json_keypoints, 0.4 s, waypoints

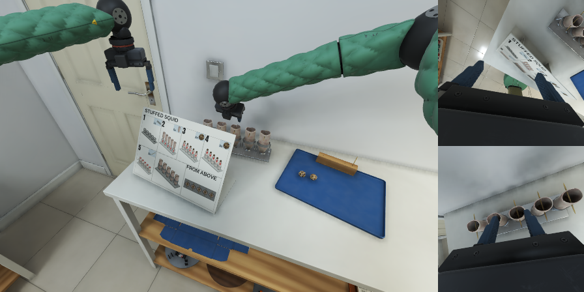R 901 -59 195, 57 -20 -79, -41 -91 -7, 54. L 805 299 375, 0 0 -100, 0 -100 0, 110. Base. Camera 151 4 641, 77 0 -63, 0 -100 0
{"right": {"points": [832.2, -35.6, 289.9, 916.3, -25.5, 197.2, 886.0, -92.9, 192.0]}, "left": {"points": [805.1, 299.2, 494.6, 805.0, 234.2, 374.6, 805.0, 364.2, 374.6]}, "base": [0.0, 0.0, 0.000]}

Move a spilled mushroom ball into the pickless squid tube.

{"right": {"points": [814.7, -113.3, 304.1, 885.9, -94.3, 202.4, 843.3, -153.3, 188.5]}, "left": {"points": [805.9, 299.6, 494.1, 805.7, 234.7, 374.1, 805.8, 364.7, 374.2]}}
